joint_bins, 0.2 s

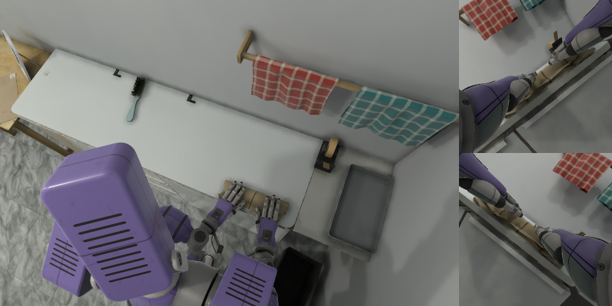R joints -19 19 -10 116 -26 -13 38, 318 -166 771, 44 8 -89, 88 14 45, 29, tips 56 104 74, 27 144 97, 4 153 102, -18 145 97. L joints 45 26 -102 107 -44 -81 100, 320 -21 772, 44 -9 -89, -88 17 -45, 29, tips 55 -104 74, 27 -143 97, 4 -153 102, -18 -144 98. Torso joints 485. Base. Camera 144 -190 1965, 30 21 -93, 39 -92 -8

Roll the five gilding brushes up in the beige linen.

128 127 128 127 128 129 128 78 128 128 128 128 128 128 128 128 128 128 128 128 128 128 128 127 128 129 129 78 128 128 128 128 128 128 128 128 128 128 128 128 128 128 128 128
